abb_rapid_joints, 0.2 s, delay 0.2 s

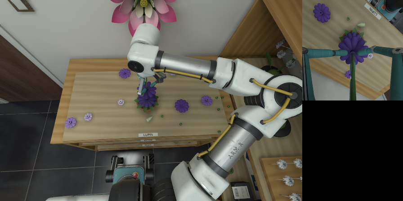R joints 131 46 -105 122 114 -87 -24, 511 -151 980, 0 0 -100, -11 99 0, 29, tips 0 -22 178, 18 10 177, -17 10 177. Torso joints 243. Base. Camera 175 -148 1587, 40 -3 -91, -4 -100 2
MoveAbsJ [131.4,46.0,-104.9,122.1,114.3,-86.6,-24.0], vmax, fine, tool0;
g_MoveTo 29.2;
Set_thumb [0.0,-22.0,178.3];
Set_index [18.2,10.4,177.4];
Set_middle [-17.1,10.5,177.4];
Set_torso [242.5];
Set_base [0.0,0.0,0.0];

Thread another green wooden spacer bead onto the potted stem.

g_MoveTo 173.9;
Set_thumb [0.0,-91.0,200.2];
Set_index [82.2,47.4,199.4];
Set_middle [-82.1,47.5,199.4];
